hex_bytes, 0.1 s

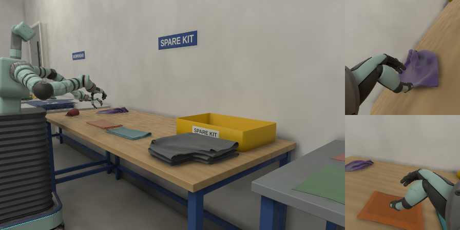R -501 158 1679, -28 76 58, 86 -8 51, 55, tips 12 6 104, 18 73 105, 3 74 105. L -680 289 2295, 47 88 9, -86 48 -16, 38, tips 12 -14 104, 19 -64 106, 3 -65 105. Base. Camera 349, 0 16 99, 100 0 0

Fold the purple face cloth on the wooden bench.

8008008008008008004F880080080080080080080080080080082F85C83C80680C8D5800800800800800800800800800800800800
